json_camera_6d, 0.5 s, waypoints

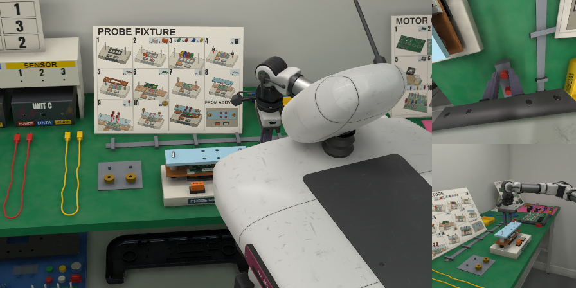R 133 -1 1938, -3 80 59, -12 -59 80, 22. Camera 1205, 3 -80 -60
{"arm": {"position": [0.133, -0.001, 1.938], "rotation": [-0.992, 0.046, -0.116, -0.121, -0.594, 0.796], "gripper": 0.022}}

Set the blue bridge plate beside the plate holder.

{"arm": {"position": [0.124, -0.052, 1.893], "rotation": [-0.992, 0.046, -0.116, -0.121, -0.594, 0.795], "gripper": 0.062}}
